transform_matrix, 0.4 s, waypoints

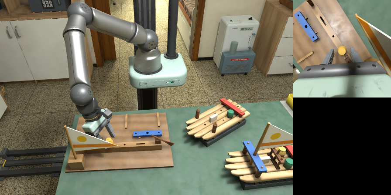R 550 -200 72, 18 30 -94, 86 -51 0, 53. Camera 1148 -72 780, -77 4 -64, 7 100 -3
matrix: 0.477 0.861 0.175 0.550 0.807 -0.508 0.302 -0.200 0.349 -0.003 -0.937 0.072; gripper: 0.053

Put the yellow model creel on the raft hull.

matrix: 0.477 0.861 0.176 0.550 0.807 -0.509 0.301 -0.200 0.349 -0.001 -0.937 0.063
